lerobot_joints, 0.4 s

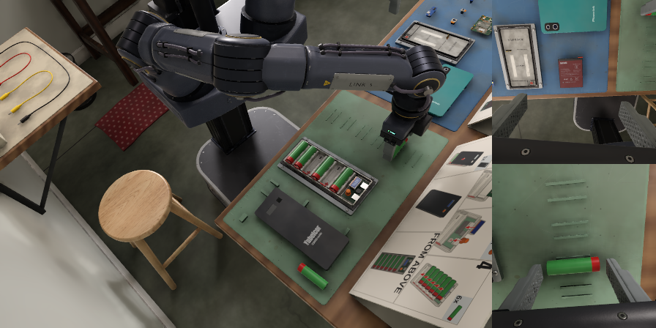R joints -13 79 36 54 -56 73 -134, 565 88 28, 0 0 -100, -13 99 0, 76. L joints -3 10 -4 101 -21 70 7, 411 280 235, 0 0 -100, 0 -100 0, 110. Torso joints 504. Base. Camera 780 -364 742, -51 20 -84, 63 75 -20
{"right_j1.pos": -13.4, "right_j2.pos": 78.7, "right_j3.pos": 35.6, "right_j4.pos": 53.8, "right_j5.pos": -56.3, "right_j6.pos": 73.4, "right_j7.pos": -134.5, "right_grip.pos": 69, "left_j1.pos": -2.8, "left_j2.pos": 9.7, "left_j3.pos": -3.5, "left_j4.pos": 101.3, "left_j5.pos": -20.8, "left_j6.pos": 70.0, "left_j7.pos": 6.7, "left_grip.pos": 100, "t1.pos": 503.7, "forward.pos": 0.0, "left.pos": 0.0, "turn_left.pos": 0.0}

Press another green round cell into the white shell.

{"right_j1.pos": -13.3, "right_j2.pos": 78.6, "right_j3.pos": 35.6, "right_j4.pos": 54.1, "right_j5.pos": -56.4, "right_j6.pos": 73.2, "right_j7.pos": -134.4, "right_grip.pos": 48, "left_j1.pos": -2.8, "left_j2.pos": 9.7, "left_j3.pos": -3.5, "left_j4.pos": 101.3, "left_j5.pos": -20.8, "left_j6.pos": 70.0, "left_j7.pos": 6.7, "left_grip.pos": 100, "t1.pos": 503.7, "forward.pos": 0.1, "left.pos": 0.1, "turn_left.pos": 0.0}
